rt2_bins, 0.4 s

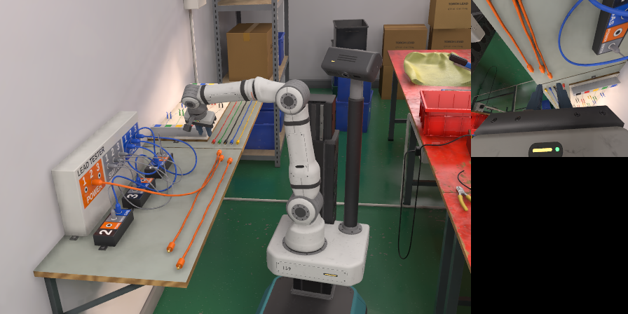R -90 -426 167, -55 -6 -83, -3 -99 10, 27. Base. Camera 1663 315 897, -86 -31 -41, -31 95 -5

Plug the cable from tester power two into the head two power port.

0 89 143 70 145 147 158 192 128 128 128
